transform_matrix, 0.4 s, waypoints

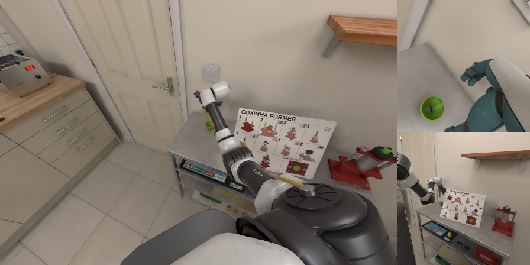R 605 -404 161, 0 0 -100, 89 -45 0, 79, tips 15 0 125, 24 94 125, 6 94 125, -10 40 66, -22 39 59. Base. Head -27 48. Camera 63 -40 698, 59 -30 -75, -45 -89 0
matrix: 0.449 0.894 -0.003 0.605 0.894 -0.449 0.000 -0.404 -0.001 -0.003 -1.000 0.161; gripper: 0.079; thumb: 0.015 0.000 0.125; index: 0.024 0.094 0.125; middle: 0.006 0.094 0.125; ring: -0.010 0.040 0.066; little: -0.022 0.039 0.059
base: 0.000 0.000 0.000
head: -0.471 0.838

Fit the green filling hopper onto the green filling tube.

matrix: 0.500 0.866 -0.003 0.615 0.866 -0.500 -0.001 -0.399 -0.002 -0.002 -1.000 0.085; gripper: 0.080; middle: 0.007 0.094 0.125; little: -0.021 0.039 0.060
base: 0.000 0.000 0.001
head: -0.461 0.838
